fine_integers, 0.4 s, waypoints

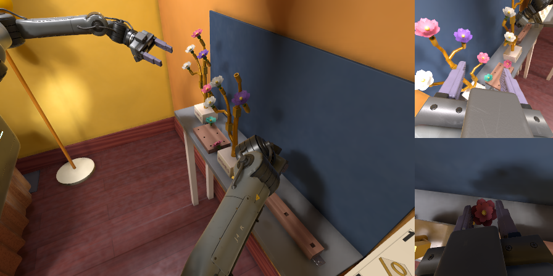R 703 -37 103, 68 22 -70, 30 -95 0, 43. L 515 457 327, 61 -72 -33, -78 -48 -41, 65. Base. Camera 304 -388 616, 32 70 -64, 90 -43 -3
70314,-3687,10278,-27563,-4288,-11603,4252,51544,45681,32697,18880,-14472,16580,6470,0,0,0

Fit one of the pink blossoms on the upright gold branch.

67913,-5541,19667,-26732,-3698,-12804,3854,51516,45691,32692,18886,-14470,16578,6470,-2,0,0
